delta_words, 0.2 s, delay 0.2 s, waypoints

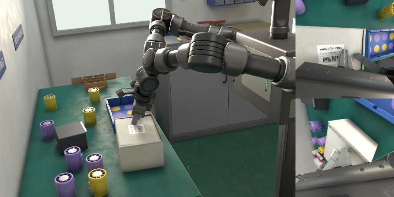R -83 581 1210, -36 78 -51, 45 62 64, 0. L -92 577 1158, -31 91 26, 9 -24 97, 0. Base. Camera 697, -3 39 92, 100 7 0

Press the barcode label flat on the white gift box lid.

R left 1 down 6 tipaway 0 open 1 L right 6 down 6 near 12 tipaway 0 B500500501
